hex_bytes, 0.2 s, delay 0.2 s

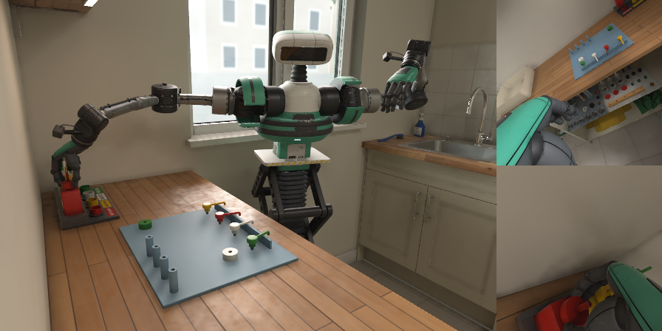R -535 307 950, -1 100 -1, -94 0 34, 31, tips 15 23 124, 24 69 126, 6 70 126, -10 41 57, -22 41 51. L 491 101 1144, 0 100 0, 75 0 66, 96, tips 15 12 123, 21 -106 124, 4 -106 125, -13 -107 122, -28 -104 102. Base. Camera 438, 0 26 97, 100 0 0

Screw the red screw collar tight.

7F88077FF7EB7F4810D528008008008008008008008008008008008007FC80D800800800800800800800000800800800800800800800800800800800800800800800800800800
